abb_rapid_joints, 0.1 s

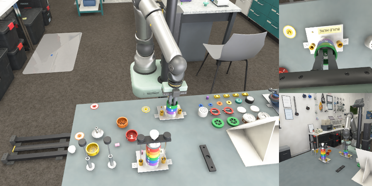R joints -69 22 38 112 -17 52 26, -42 445 93, 0 0 -100, -100 0 0, 11. Torso joints 437. Camera 188 1133 789, -7 -74 -66, -100 10 0
MoveAbsJ [-68.6,21.5,38.2,112.2,-16.9,51.7,25.7], vmax, fine, tool0;
g_MoveTo 10.5;
Set_torso [437.2];

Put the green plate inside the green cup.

MoveAbsJ [-68.7,21.4,38.3,112.3,-16.8,51.6,25.8], vmax, fine, tool0;
g_MoveTo 25.5;
